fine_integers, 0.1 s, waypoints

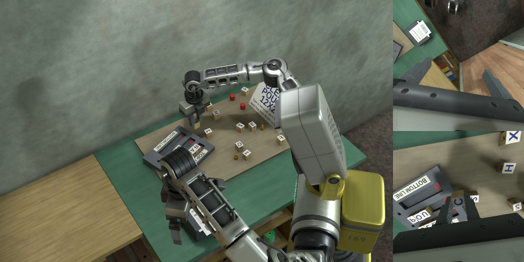R 509 -413 93, 0 -1 -100, -66 -75 0, 25. L 372 233 448, 0 0 -100, 0 100 0, 110. Base. Camera 160 836 1453, 18 -65 -74, -97 -23 -4
50909,-41286,9252,29384,-11004,69,2486,37154,23304,44829,5,31415,-20,11000,0,0,0

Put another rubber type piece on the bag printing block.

52025,-37769,9248,25444,-18412,-39,0,37113,23390,44847,5,31415,-20,11000,10,7,4
